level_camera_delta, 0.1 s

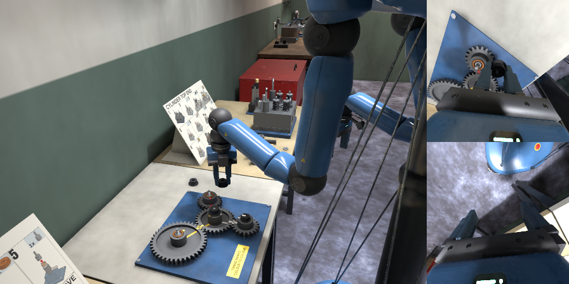R 461 589 1124, 0 100 0, -76 0 -65, 94. L 9 596 938, 0 100 0, 99 0 11, 29. Base. Camera 697, -2 43 90, 100 4 0

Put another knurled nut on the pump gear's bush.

L473497488500462500490
